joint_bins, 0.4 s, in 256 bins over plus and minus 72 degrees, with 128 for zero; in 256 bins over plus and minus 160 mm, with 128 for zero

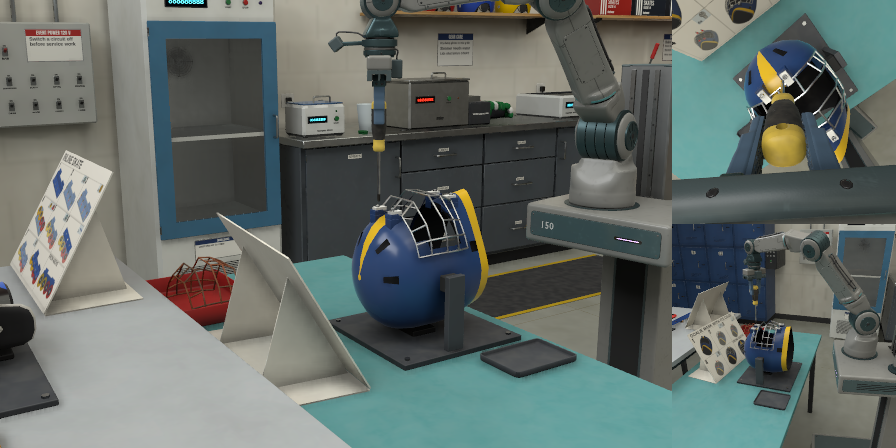R joints -7 33 -43 74 22 81 9, 590 -185 1206, 0 0 -100, -69 -72 0, 31. Torso joints 595. Base. Camera 1641 933 1331, -63 -75 -22, -77 64 -1

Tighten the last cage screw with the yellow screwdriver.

135 124 144 128 119 126 54 50 128 128 128 128
